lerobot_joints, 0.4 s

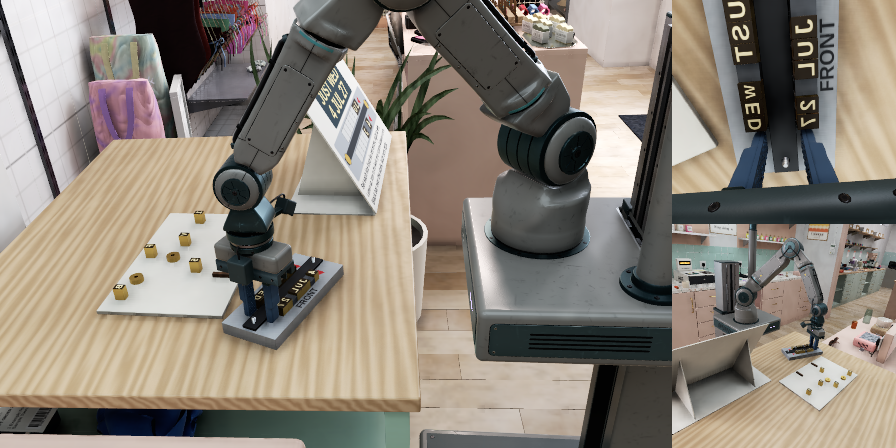R joints -35 37 -21 115 25 32 109, 495 150 34, 0 1 -100, -93 37 0, 31. Torso joints 559. Base. Camera 253 916 629, 13 -86 -49, -99 -11 -6
{"j1.pos": -35.3, "j2.pos": 36.7, "j3.pos": -20.6, "j4.pos": 114.7, "j5.pos": 24.6, "j6.pos": 32.3, "j7.pos": 108.9, "grip.pos": 29, "t1.pos": 559.4, "forward.pos": 0.0, "left.pos": 0.0, "turn_left.pos": 0.0}

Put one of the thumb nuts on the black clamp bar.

{"j1.pos": -35.4, "j2.pos": 35.4, "j3.pos": -21.1, "j4.pos": 114.5, "j5.pos": 23.7, "j6.pos": 33.5, "j7.pos": 108.4, "grip.pos": 29, "t1.pos": 559.5, "forward.pos": 0.0, "left.pos": 0.1, "turn_left.pos": 0.0}
